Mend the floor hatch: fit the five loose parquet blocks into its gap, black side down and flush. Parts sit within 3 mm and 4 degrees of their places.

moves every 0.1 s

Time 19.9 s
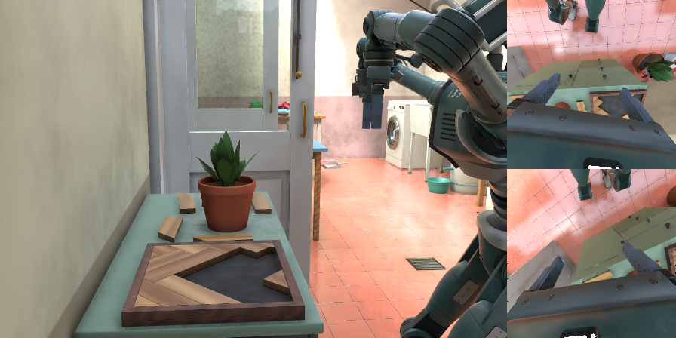C511 R581542602500600500478500402110e612498670 L570533527501600500478500403110e578489453

L500500500500500500460
L500496500500500500460
L500491500500500500460
L500488500500500500463
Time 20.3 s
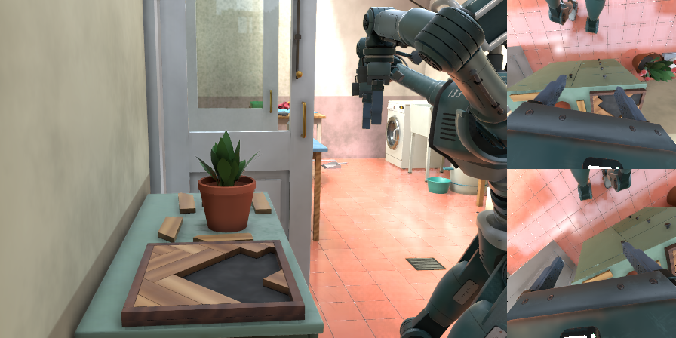C511 R581542602500600500478500402110e612498670 L570530527501600500478500402085e579488453

L501487500
L501490500
L500496500
hold
hold
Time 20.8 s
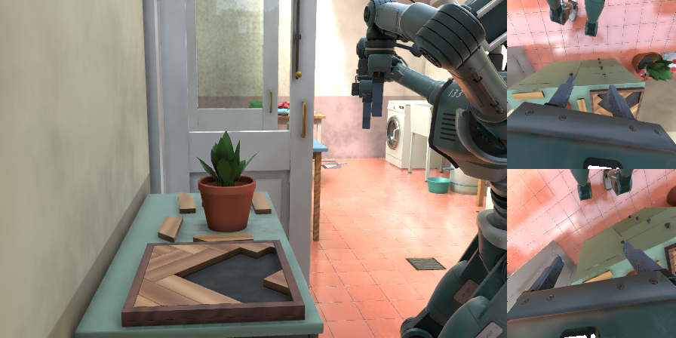C511 R581542602500600500478500402110e612498670 L570527527501600500478500403062e579487454

hold
B504500499
B515500495
B530501489
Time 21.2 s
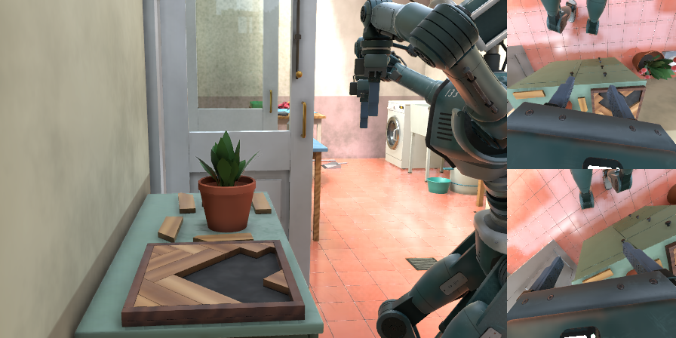C511 R578541604500600500477500403110e611498671 L566527528500600500477500403062e576487455

B543501485
B552501482
B557501480
B558501480
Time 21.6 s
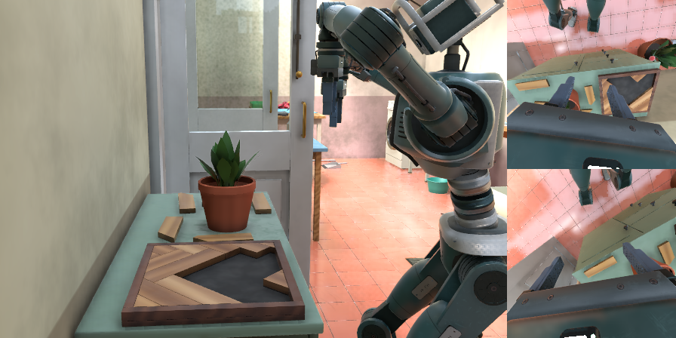C511 R558542613500600500471500404110e596498678 L541527539500600500471500404062e549487464

B554501481
B546500484
B534500488
B520500493
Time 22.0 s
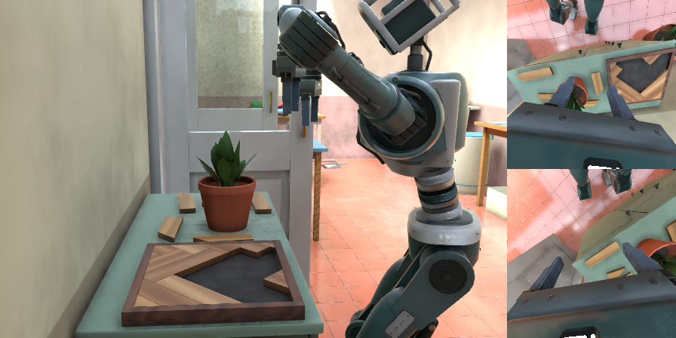C511 R543542621500600499467500405110e582499685 L523527547501600499467500406062e525487474

hold
hold
hold
hold
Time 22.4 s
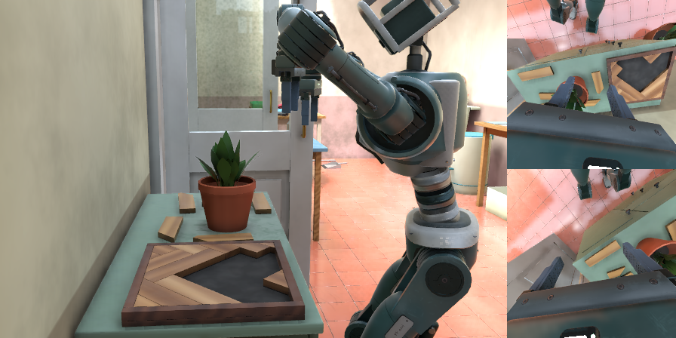C511 R542542622500600500467500406110e581498685 L523527548500600499467500406062e523487474

hold
hold
hold
L496503498500493500500
